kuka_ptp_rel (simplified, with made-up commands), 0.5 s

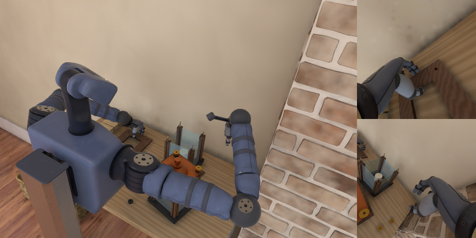R joints 81 85 -59 115 91 -70 12, 477 -365 1204, 5 2 -100, 94 33 6, 38, tips 15 21 124, 24 73 126, 6 74 126, -10 40 66, -21 39 59. L joints 67 40 -99 90 30 -51 79, 600 192 855, 3 0 -100, -100 -3 -3, 41, tips 15 -18 124, 24 -74 126, 6 -75 125, -10 -40 65, -21 -39 58. Torso joints 781. Base. Camera -450 -606 1994, 71 36 -61, 51 -86 7

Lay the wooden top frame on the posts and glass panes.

R: PTP_REL {A1 0.06, A2 0.04, A3 0.05, A4 0.03, A5 0.06, A6 -0.08, A7 0.01}
R: GRIP(37.9)
L: PTP_REL {A1 4.10, A2 1.76, A3 -0.63, A4 4.01, A5 3.38, A6 -2.53, A7 -0.97}
L: GRIP(25.1)
L: SET_thumb({thumb_x 1.7, thumb_y -12.4, thumb_z -6.7})
L: SET_index({index_x -1.5, index_y 7.6, index_z -2.2})
L: SET_middle({middle_x -0.5, middle_y 6.7, middle_z -2.5})
L: SET_ring({ring_x 0.1, ring_y 0.3, ring_z -3.9})
L: SET_little({little_x 0.5, little_y 0.1, little_z -2.3})
